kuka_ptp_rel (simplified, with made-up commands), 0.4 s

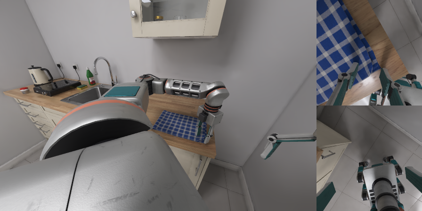R joints 118 5 -87 93 -102 115 -129, 416 44 1132, 0 0 -100, 0 -100 0, 144. L joints 90 64 -87 114 -126 113 14, 482 360 945, -1 0 -100, 1 -100 0, 50. Torso joints 283. Camera 87 82 1393, 35 78 -51, 91 -41 0

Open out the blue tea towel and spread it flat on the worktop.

R: GRIP(144.0)
L: PTP_REL {A1 -1.73, A2 -0.10, A3 0.06, A4 0.27, A5 -0.44, A6 -2.21, A7 1.00}
L: GRIP(37.7)
